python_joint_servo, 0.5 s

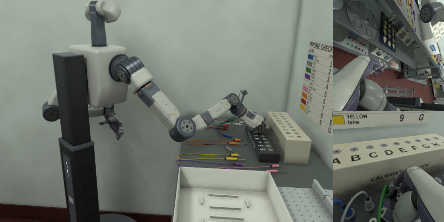R joints 21 38 -2 85 -2 -73 97, 616 -562 46, 54 -2 -84, 3 -100 5, 2, tips 19 34 106, 19 57 108, 6 45 63, -10 43 56, -22 42 51. L joints -35 16 -11 125 79 -93 18, 97 28 14, -83 -56 -4, -51 73 45, 96, tips 15 12 123, 21 -106 124, 4 -106 125, -13 -107 122, -28 -104 102. Torso joints 769. Base. Camera -656 -1246 591, 64 70 -31, 74 -67 1
right.servo_j([0.358, 0.664, -0.034, 1.481, -0.027, -1.279, 1.700])
right.gripper.move(0.002)
right.move_thumb(0.019, 0.034, 0.106)
right.move_index(0.019, 0.057, 0.108)
right.move_middle(0.006, 0.045, 0.063)
right.move_ring(-0.010, 0.043, 0.056)
right.move_little(-0.022, 0.042, 0.051)
left.servo_j([-0.603, 0.282, -0.200, 2.179, 1.373, -1.619, 0.310])
left.gripper.move(0.096)
left.move_thumb(0.015, 0.012, 0.123)
left.move_index(0.021, -0.106, 0.124)
left.move_middle(0.004, -0.106, 0.125)
left.move_ring(-0.013, -0.107, 0.122)
left.move_little(-0.028, -0.104, 0.102)
torso.move(0.769)
base.move(0.000, 0.000, 0.000)

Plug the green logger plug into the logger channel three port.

right.servo_j([0.364, 0.665, -0.033, 1.487, -0.020, -1.298, 1.689])
right.gripper.move(0.009)
right.move_thumb(0.019, 0.028, 0.107)
right.move_index(0.018, 0.062, 0.108)
right.move_middle(0.006, 0.046, 0.063)
right.move_ring(-0.011, 0.043, 0.055)
right.move_little(-0.021, 0.042, 0.051)
left.servo_j([-0.602, 0.282, -0.200, 2.180, 1.373, -1.619, 0.312])
